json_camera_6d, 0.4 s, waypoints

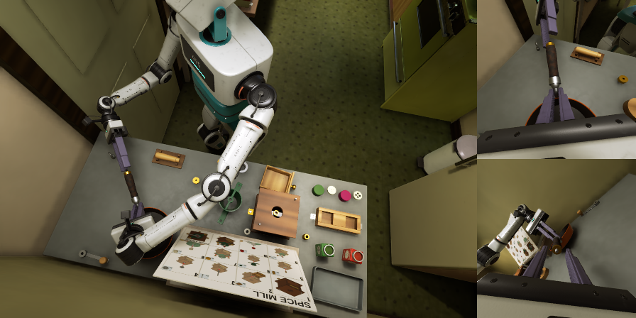R -437 28 948, 34 93 -11, -54 29 79, 46. L -381 184 934, -28 -30 91, 93 -33 18, 11. Base. Camera 1866, 5 -37 -93
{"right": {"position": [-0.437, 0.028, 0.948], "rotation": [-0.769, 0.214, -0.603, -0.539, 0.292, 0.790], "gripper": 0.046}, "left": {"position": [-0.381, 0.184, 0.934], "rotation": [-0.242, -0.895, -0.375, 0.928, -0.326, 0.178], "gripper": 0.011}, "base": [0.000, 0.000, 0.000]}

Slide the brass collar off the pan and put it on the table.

{"right": {"position": [-0.430, 0.046, 0.946], "rotation": [-0.769, 0.214, -0.603, -0.538, 0.291, 0.791], "gripper": 0.046}, "left": {"position": [-0.380, 0.183, 0.932], "rotation": [-0.239, -0.892, -0.383, 0.928, -0.326, 0.179], "gripper": 0.000}, "base": [0.000, 0.000, 0.000]}
